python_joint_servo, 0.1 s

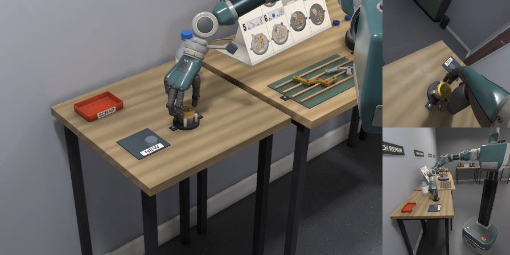R joints 78 72 -103 94 116 -41 -56, 494 -290 46, -2 -1 -100, 50 87 -2, 54, tips 15 12 125, 24 81 125, 7 81 125, -10 40 65, -21 39 60. Torso joints 673. Base. Camera 275 1134 946, 12 -82 -56, -99 -14 -1
arm.servo_j([1.368, 1.253, -1.799, 1.642, 2.029, -0.713, -0.972])
arm.gripper.move(0.054)
arm.move_thumb(0.015, 0.012, 0.125)
arm.move_index(0.024, 0.081, 0.125)
arm.move_middle(0.007, 0.081, 0.125)
arm.move_ring(-0.010, 0.040, 0.065)
arm.move_little(-0.021, 0.039, 0.060)
torso.move(0.673)
base.move(0.000, 0.000, 0.000)

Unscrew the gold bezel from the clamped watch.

arm.servo_j([1.463, 1.295, -1.931, 1.761, 1.758, -0.532, -0.500])
arm.move_ring(-0.010, 0.040, 0.066)
